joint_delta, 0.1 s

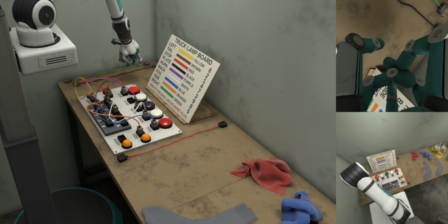R joints -30 53 106 -28 0 84, 560 286 107, 31 17 -94, 87 -46 20, 28, tips 0 -35 147, 25 -10 108, -4 -6 133, -14 20 147, 20 6 93. Torso joints 876. Base. Camera -132 -1307 894, 42 73 -54, 87 -49 1

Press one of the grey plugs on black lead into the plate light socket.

R494540473434389533499t500500500i500500501m500500499r500501499l499500501 B500500500
